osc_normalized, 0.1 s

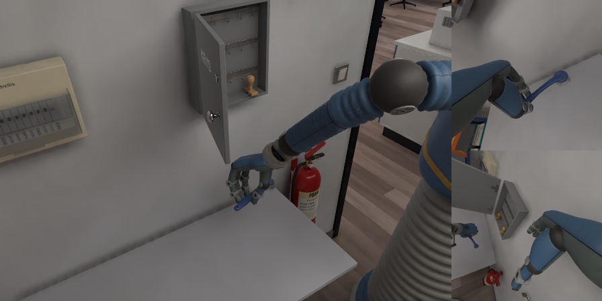R 577 -169 1697, 0 0 -100, 100 0 0, 154, tips 26 -17 196, 37 167 199, 7 168 200, -22 168 194. L 796 237 1036, 10 19 -98, -88 47 0, 17, tips 26 -51 198, 37 -94 200, 7 -94 199, -22 -88 193. Camera 596 1197 1931, 23 -79 -57, -97 -25 -4

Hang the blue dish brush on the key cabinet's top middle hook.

[0.000, 0.000, 0.000, 0.000, 0.000, 0.000, -1.00, 0.000, 0.000, 0.000, 0.000, 0.000, 0.000, 0.000, 0.000, 0.000, 0.000, 0.000, 0.000, -0.015, -0.027, 0.088, 0.025, -0.022, -0.104, 0.97, 0.000, 0.000, 0.000, 0.000, 0.000, 0.000, 0.000, 0.000, 0.000, 0.000, 0.000, 0.000]
